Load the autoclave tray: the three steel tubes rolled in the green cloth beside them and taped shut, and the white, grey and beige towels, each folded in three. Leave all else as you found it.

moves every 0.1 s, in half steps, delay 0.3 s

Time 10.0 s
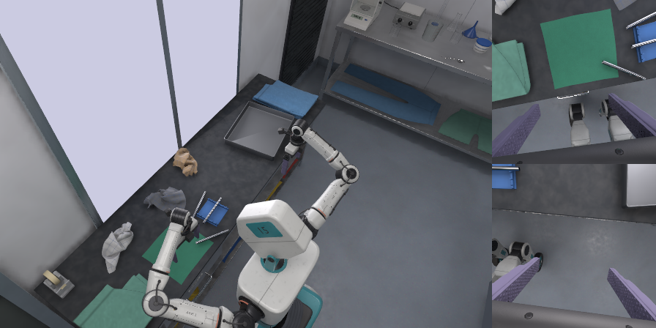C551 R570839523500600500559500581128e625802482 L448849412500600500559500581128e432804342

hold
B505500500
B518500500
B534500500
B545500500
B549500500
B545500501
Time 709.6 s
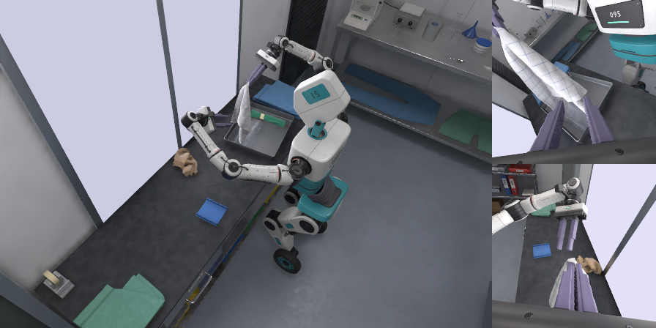C551 R514781608440561448435500576002e618779652 L489816575566553553535541416036e494813494

hold
hold
hold
hold
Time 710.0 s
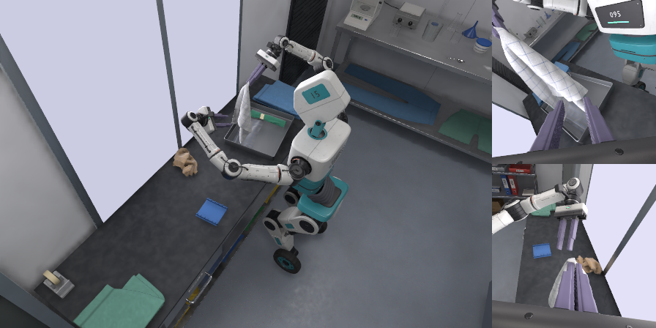C551 R514781608440561448435500576002e618779652 L489816575566553553535541416036e494813494

hold
hold
hold
hold
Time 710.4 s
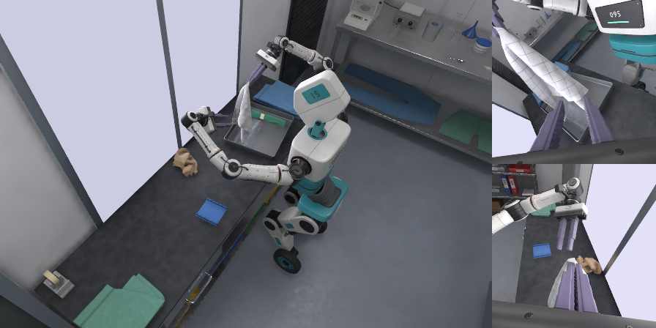C551 R514781608440561448435500576002e618779652 L489816575566553553535541416036e494813494

hold
hold
hold
hold
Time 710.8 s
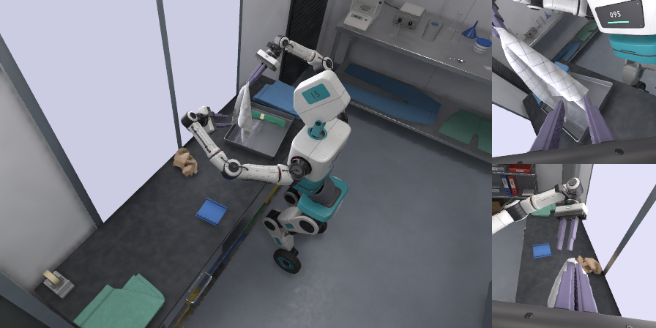C551 R514781608440561448435500576002e618779652 L489816575566553553535541416036e494813494

hold
hold
hold
hold
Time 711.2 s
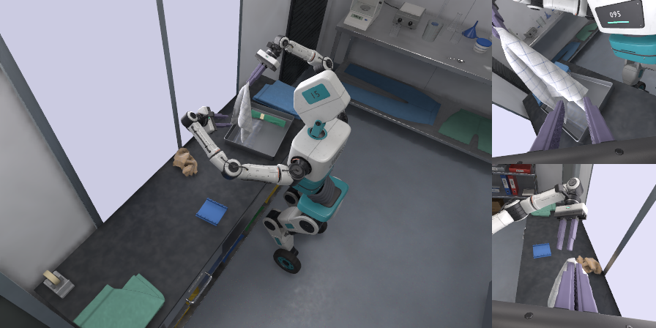C551 R514781608440561448435500576002e618779652 L489816575566553553535541416036e494813494

hold
hold
hold
hold
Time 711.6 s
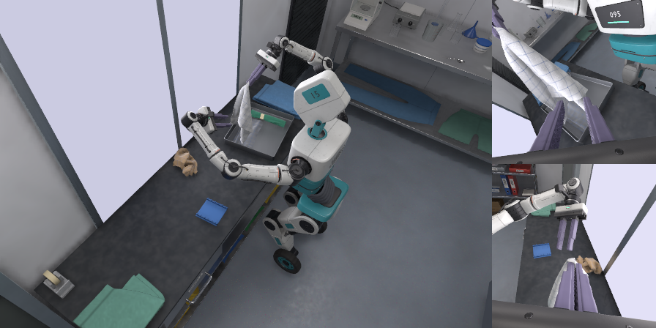C551 R514781608440561448435500576002e618779652 L489816575566553553535541416036e494813494

hold
hold
hold
hold
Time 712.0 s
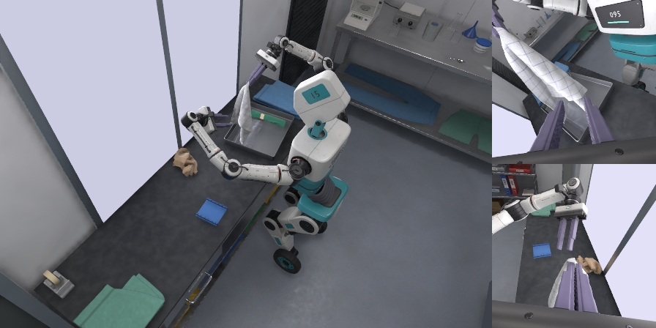C551 R514781608440561448435500576002e618779652 L489816575566553553535541416036e494813494

hold
hold
hold
hold
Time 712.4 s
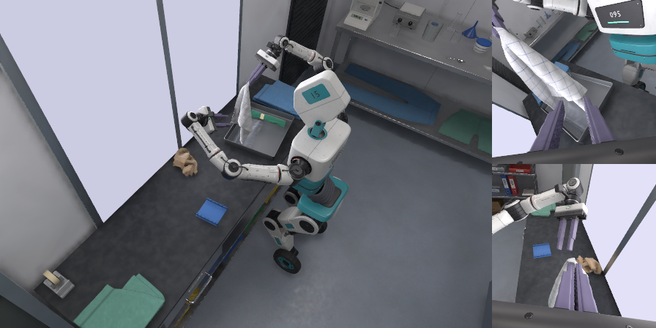C551 R514781608440561448435500576002e618779652 L489816575566553553535541416036e494813494

hold
hold
hold
hold
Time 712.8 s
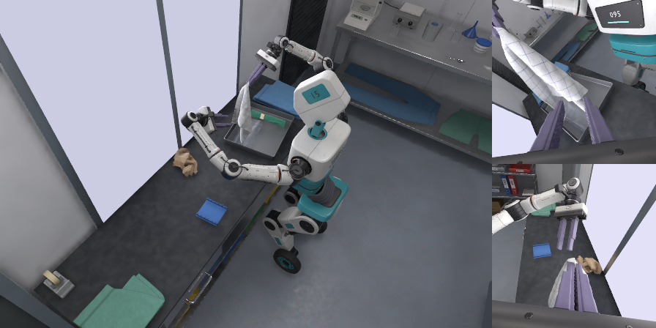C551 R514781608440561448435500576002e618779652 L489816575566553553535541416036e494813494

hold
hold
R500500498502496502500 L500502500498500500500
R501500496501492504500 L502502500496498497500
R503500496503490505500 L502502500497498495500
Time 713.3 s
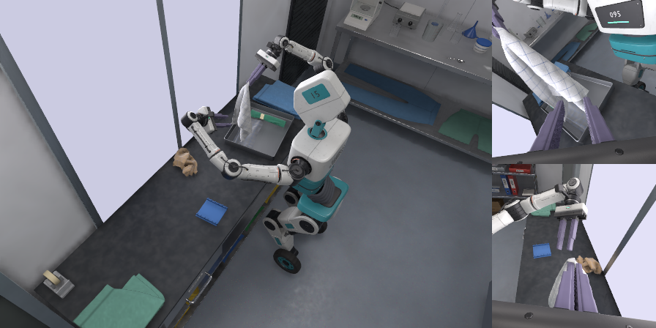C551 R514781608440561448435500576002e618779652 L489816575566553553535541416036e494813494

R503500494503490505500 L502504500497498495500
R503500492503488505500 L504506501497498495500
R503502492503486507500 L504506499495498493500
R503502492505484507500 L504504499495498493500
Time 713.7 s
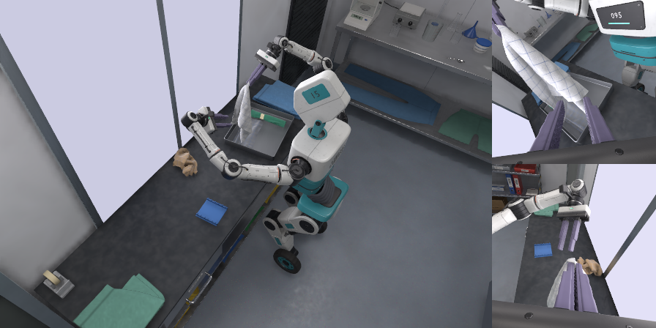C551 R514781608441560446431498573002e617780652 L489816575567552553536539415036e494813494

R504500490505484507500 L506504501495498493500
R504500490505484509500 L506506501495498493500
R506502491505482509500 L504506501493498491500
R506502491505482509500 L504506501493498491500
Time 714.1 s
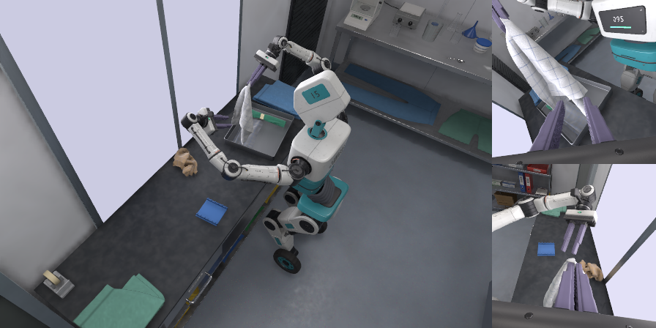C551 R515781606444559442425492565002e615781653 L490817575568551552539535415036e494814493

R504502490505482509500 L506506501493498493500
R504500489507480509500 L506506499493498493500
R506502489507480507500 L506506499493498491500
R506502489505480507500 L504506499493498491500
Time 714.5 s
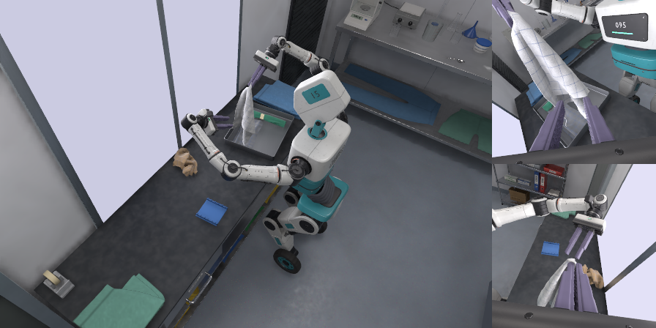C551 R516781604448558438418486556002e613783654 L491818575570549551542529414036e494815494

R506502491505480509500 L504506501495498491497
R506502491507482509500 L506506501495498491500
R506502491507482509500 L506506501493498493500
R506502491505482509500 L506506501493496493500
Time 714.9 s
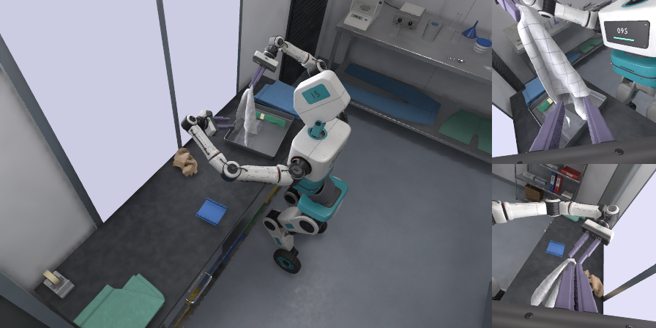C551 R517782602454558432411478541002e610785653 L492820575573547550546521414036e493816493

R506502491505482509500 L506506501493496491500e502500490
R506502491505482507500 L504506499495498491500
R504500490505482507500 L504504499495500493500
R503502492505484507500 L504506501495498493500
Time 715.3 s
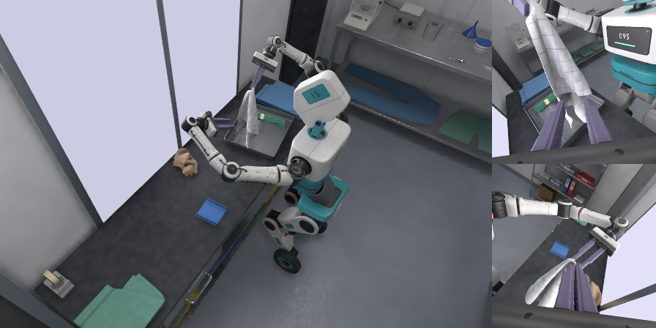C551 R518782600460557429409470527002e607786652 L494821576575544549548514414033e493818493

R505502493505486507500 L506506501495498493500
R505500493503486507500 L504504499495498495500
R505502495503488507500 L504504501495498495500
R503502494503490505500 L502504500497498495500e498514502
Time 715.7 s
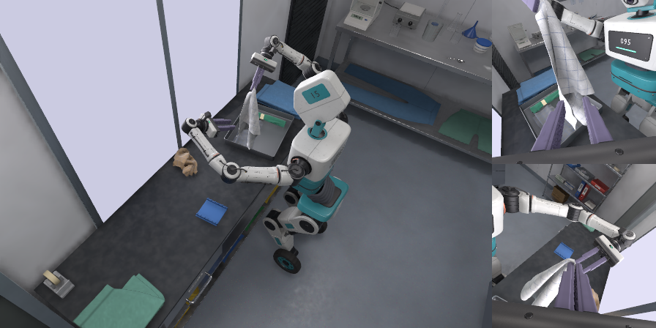C551 R519782598466558426408464514002e603787650 L495822576577542549551508414033e493818492

R503500496503490505500 L502504500497498495500e498516502
R503500496501492504500 L502502500
R503502496502494502500 L502502500498500498500
R502502498502496502500 L502502500498500498500
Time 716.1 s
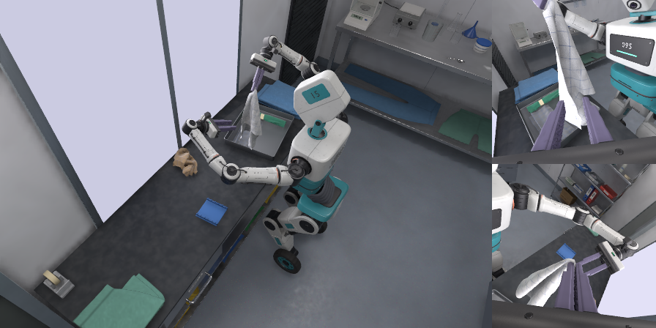C551 R520783597470558424409460504002e601787649 L496823576578540549552503415033e493820492

R500500498502496502500
R500500500500498500500
hold
hold
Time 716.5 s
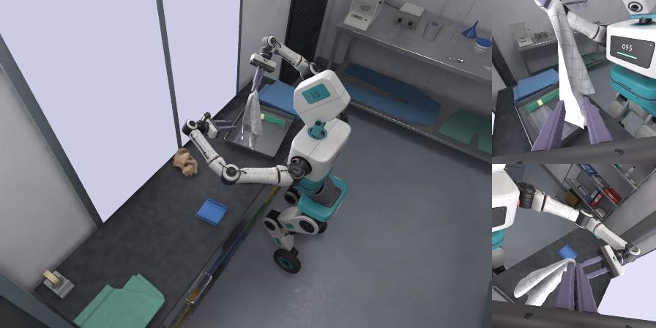C551 R521783596473559424410457499002e600787648 L496824576578539548552500415033e493821492

hold
hold
hold
hold
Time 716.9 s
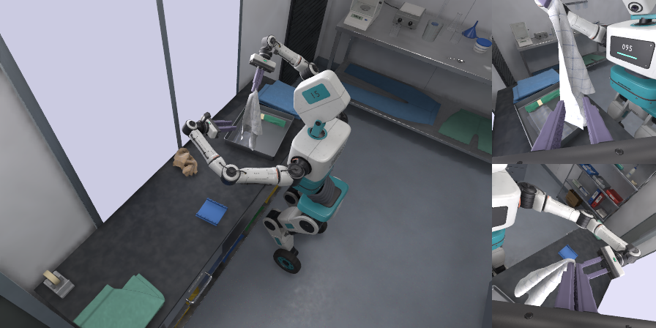C551 R521783596474559424410457498002e599787648 L496824576578539548552500415033e493821492

hold
hold
hold
hold
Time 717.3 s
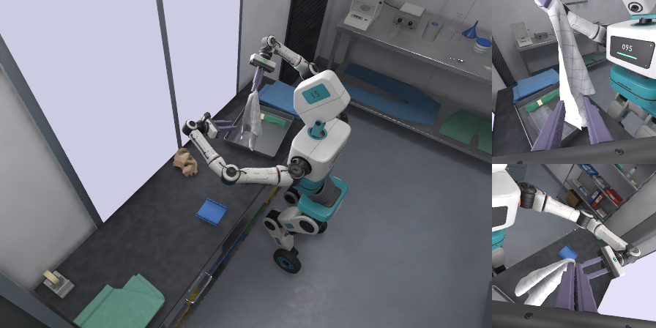C551 R521783596474559424410457499002e599787648 L496824576578539548552500415033e493821492

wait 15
R498500502503496505500 L498500498500496500500
R498500502509492510500 L499500496500494500500
R496500501510492514500 L497500493500492500500
R495500503512490514500 L495498493500490500500
R497500506511488516500 L495498491500488500500
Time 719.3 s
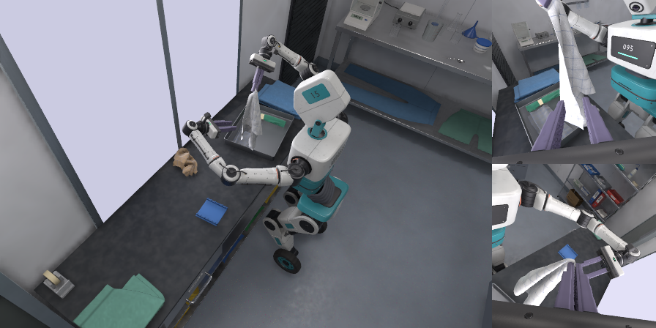C551 R520783596474559424411455496002e599787647 L496824575577539550554500416033e493821491

R495502503513488516500 L495500491500488500500
R495500505515488519500 L493500491500488500500
R493500505515486521500 L493498491500488498500
R493500505517486521500 L496498489500486498500
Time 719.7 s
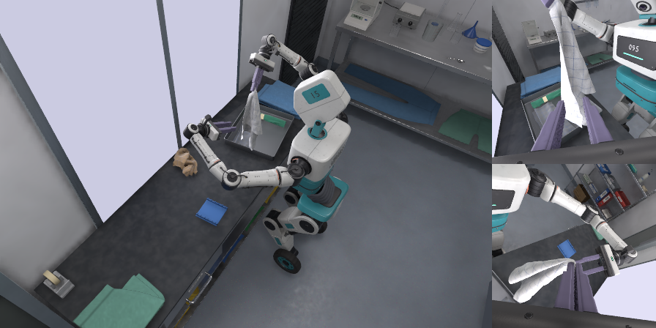C551 R520783597473563427417446485002e598786646 L495824574573539556560500420033e494822485

R493500505517484521500 L496500489500486500500
R493500505516484523500 L495500491500486500500
R493502507518484525500 L495498493500486500500e506512475
R492500509518484525500 L497498493500488500500
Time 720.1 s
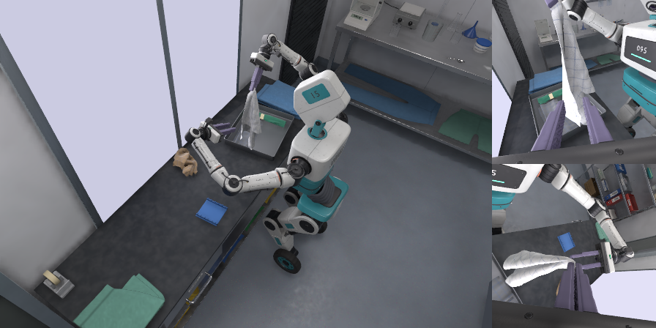C551 R518783598470567432429437470002e598785644 L494823572568539563568500427033e496823478

R493500507518484523500 L497498491500488500500
R491500505520482524500 L499500494500488500500
R491500505520482526500 L501500496500486500500
R491498507518482525500 L502500498500488500500
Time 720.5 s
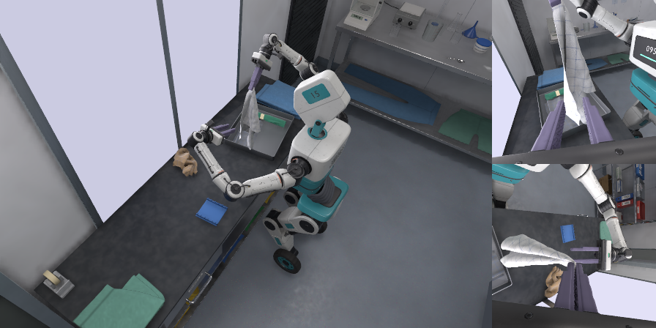C551 R516783599466569436446430453002e598784644 L493823570561539569575500434033e498825472

R492498509518482525500 L502500498500488500500
R491500507520482526500 L504500501500488500500
R491500505518484525500 L506500499500486500500
R491498507518484525500 L506500499500486500500
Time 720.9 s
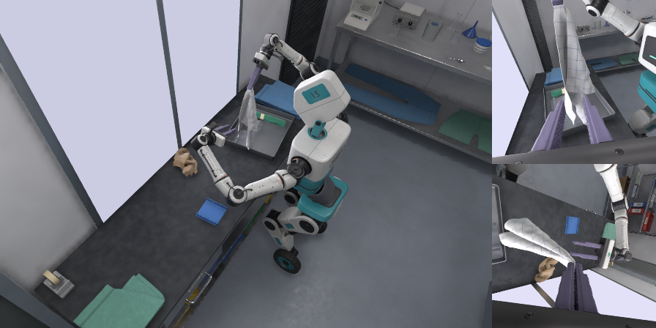C551 R515783601461571441467430437002e598784644 L493823569554539575581500441033e500826465

R491498507518484525500 L506498501500486500500
R491498507518484523500 L508500501500486500500
R493498507517484521500 L510500502500486500500
R493498505515484521500 L510500502500486500500
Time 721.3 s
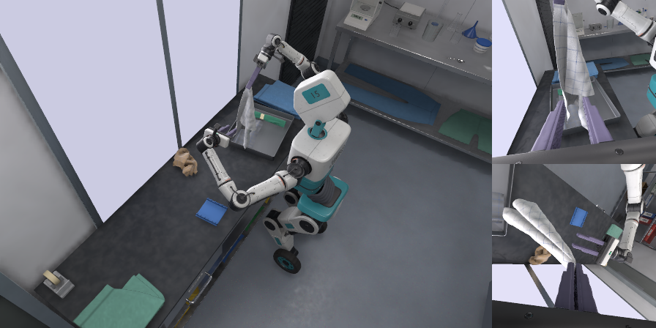C551 R513783602454570446490435424002e600784646 L495823569546539580587500450033e504826460

R493500505515486521500 L508498501500486500500
R493500505515486519500 L508500501500486500500
R493498503513488518500e509500508 L508500501500488500500
R493498503511488516500 L508500501500488500500
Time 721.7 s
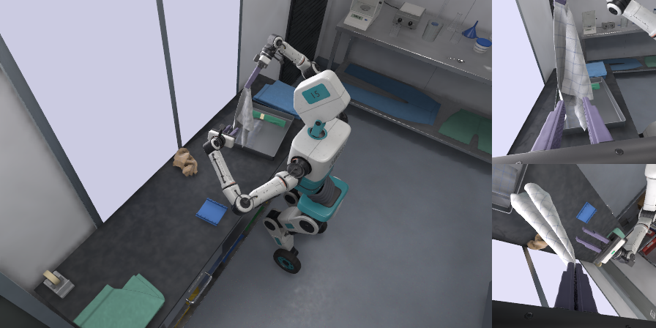C551 R511783603449569448510445417002e601785648 L496823570537539584592500460033e507826454

R495498503511490516500 L508498501500488500500
R495498503510492514500 L508500501500490500500
R498498502508492512500 L506500501500492500500
R498498502507492509500 L504500501500494500500
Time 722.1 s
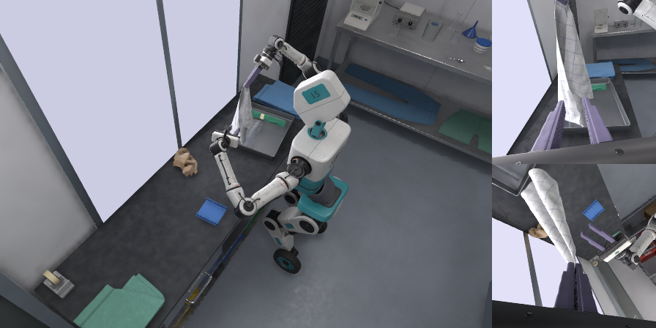C551 R509782604445566450524455414002e603786649 L498823570528539588595500469033e511826450

R498500502507494507500 L504500501500494500500
R498500502505496505500 L504500501
L504500501500498500500
hold
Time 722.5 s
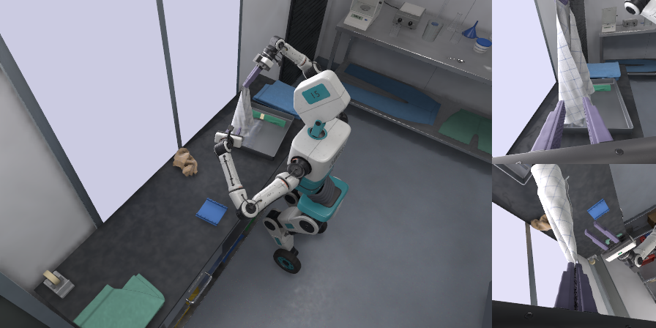C551 R509782604442565451532462413002e604787651 L499823570523539589597500475033e513826448

L500500500
hold
hold
hold
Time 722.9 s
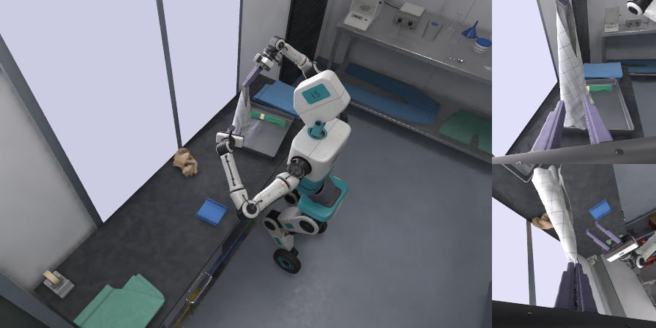C551 R508782604441564451534465413002e604787651 L500823570521539590597500477033e514826447

hold
hold
hold
hold
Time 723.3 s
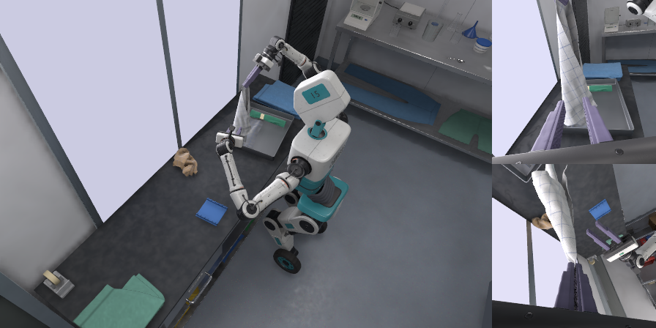C551 R508782604441565451534465413002e604787651 L500823570521539590597500477033e514826447

hold
hold
hold
hold
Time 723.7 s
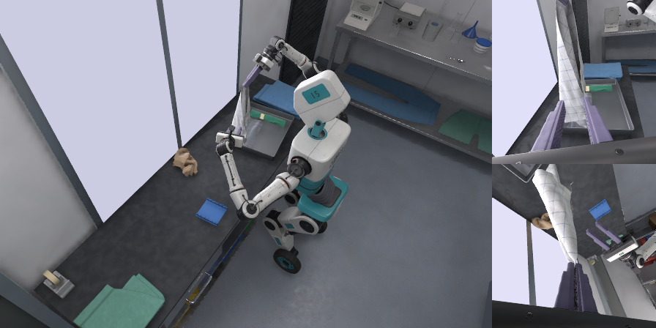C551 R508782604441565451534465413002e604787651 L500823570521539590597500477033e514826447

hold
hold
hold
hold
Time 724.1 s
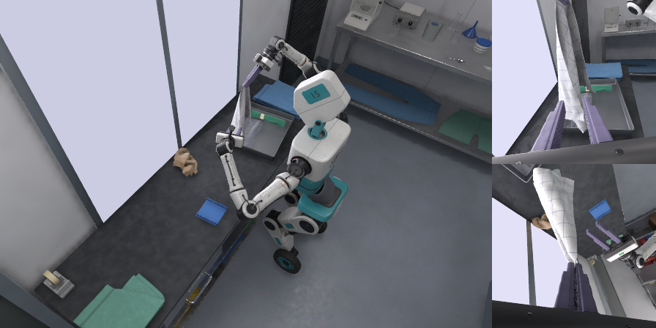C551 R508782604441565451534465413002e604787651 L500823570521539590597500477033e514826447

hold
hold
hold
hold
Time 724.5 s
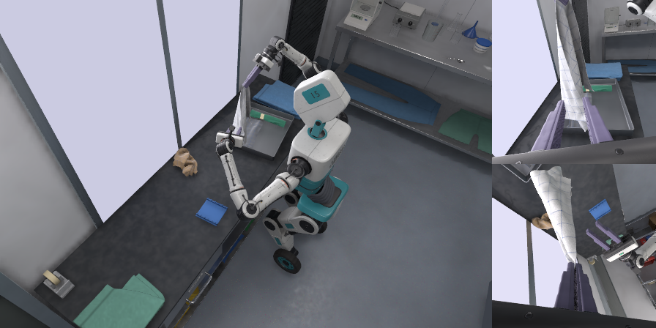C551 R508782604441565451534465413002e604787651 L500823570521539590597500477033e514826447

hold
hold
hold
hold
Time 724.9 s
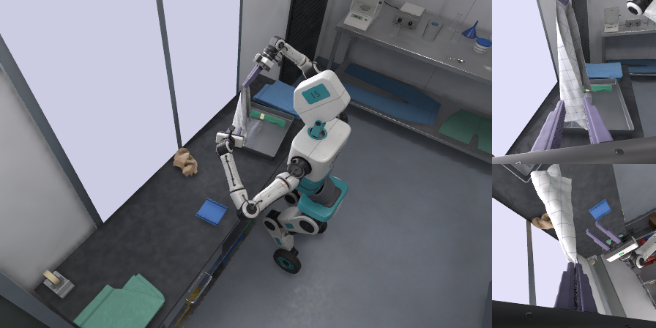C551 R508782604441565451534465413002e604787651 L500823570521539590597500477033e514826447

hold
hold
hold
hold
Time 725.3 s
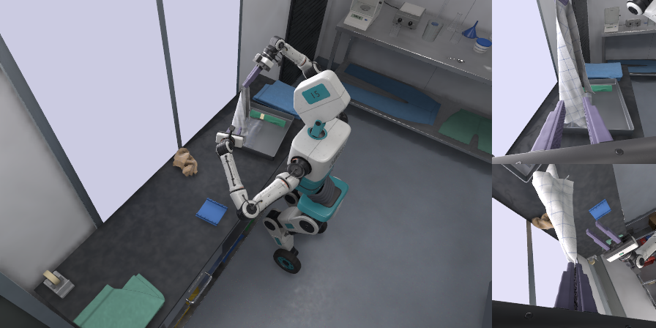C551 R508782604441565451534465413002e604787651 L500823570521539590597500477033e514826447

hold
hold
hold
hold
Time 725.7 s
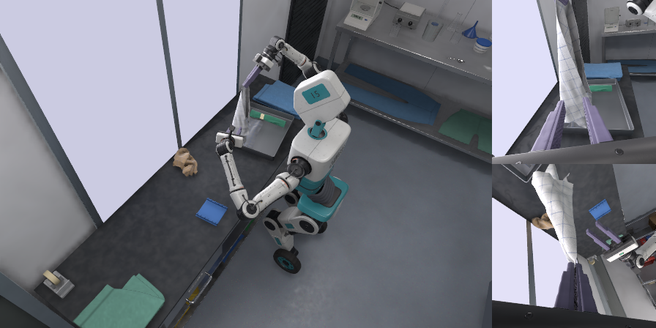C551 R508782604441565451534465413002e604787651 L500823570521539590597500477033e514826447

hold
hold
hold
hold
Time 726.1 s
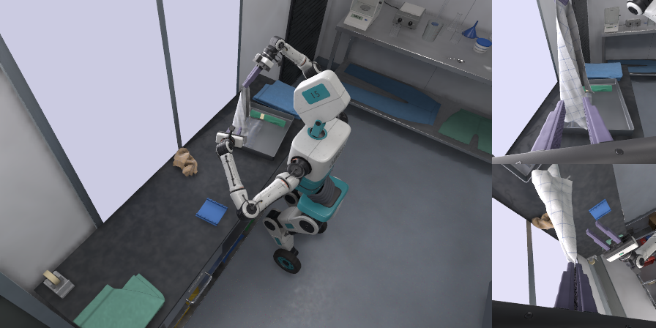C551 R508782604441565451534465413002e604787651 L500823570521539590597500477033e514826447

hold
hold
hold
hold
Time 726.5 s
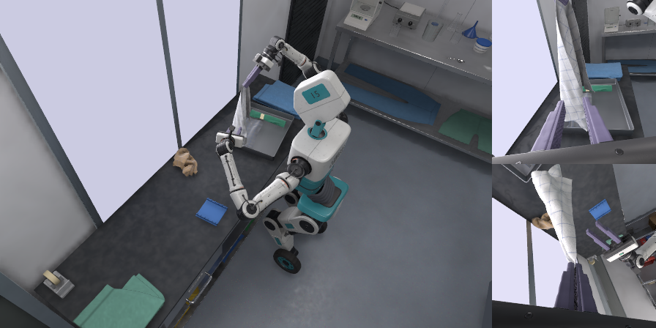C551 R508782604441565451534465413002e604787651 L500823570521539590597500477033e514826447

hold
hold
hold
hold
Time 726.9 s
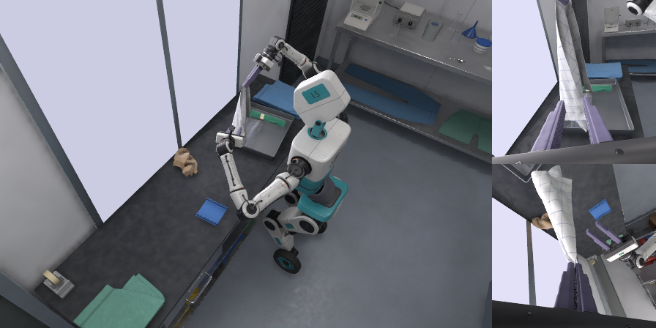C551 R508782604441565451534465413002e604787651 L500823570521539590597500477033e514826447

hold
hold
hold
hold
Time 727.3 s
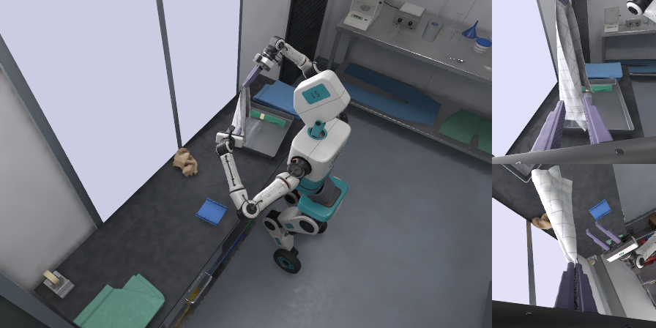C551 R508782604441565451534465413002e604787651 L500823570521539590597500477033e514826447

hold
hold
hold
hold
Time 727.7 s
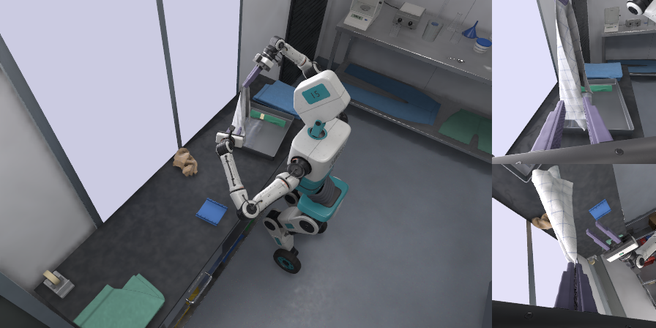C551 R508782604441565451534465413002e604787651 L500823570521539590597500477033e514826447

hold
hold
hold
hold
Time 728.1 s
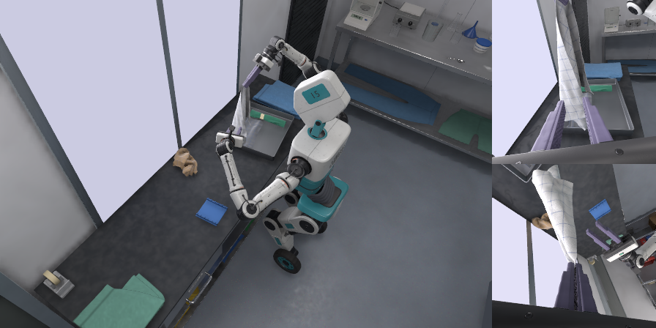C551 R508782604441565451534465413002e604787651 L500823570521539590597500477033e514826447

hold
hold
hold
hold
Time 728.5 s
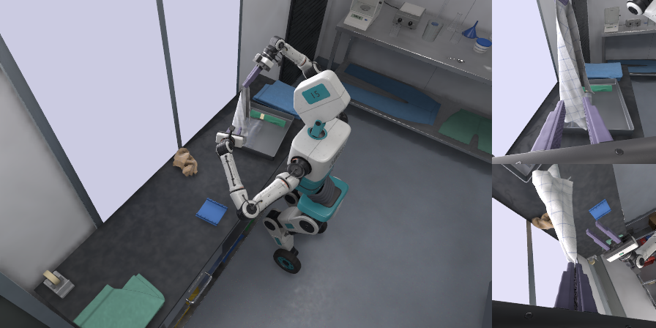C551 R508782604441565451534465413002e604787651 L500823570521539590597500477033e514826447

hold
hold
hold
hold
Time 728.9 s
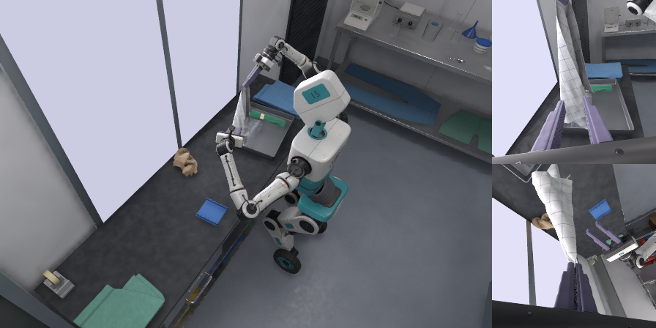C551 R508782604441565451534465413002e604787651 L500823570521539590597500477033e514826447

hold
hold
hold
hold
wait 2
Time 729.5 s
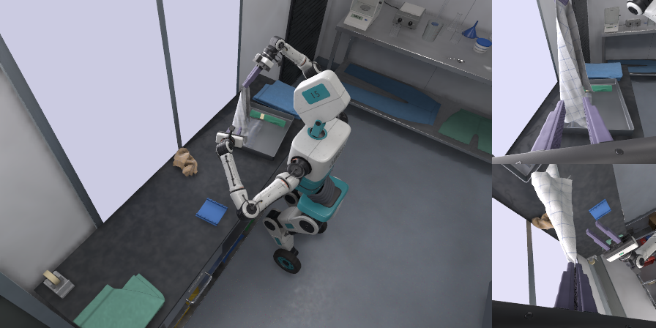C551 R508782604441565451534465413002e604787651 L500823570521539590597500477033e514826447

hold
hold
hold
hold
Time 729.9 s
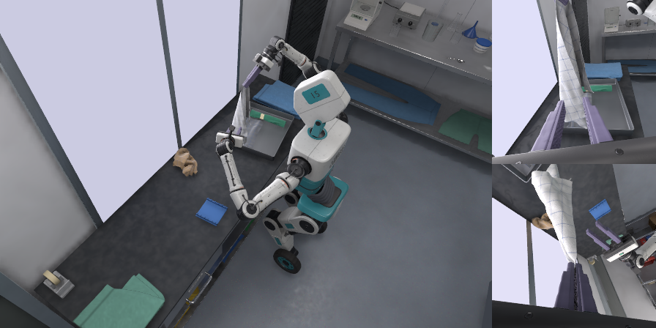C551 R508782604441565451534465413002e604787651 L500823570521539590597500477033e514826447

hold
hold
hold
hold
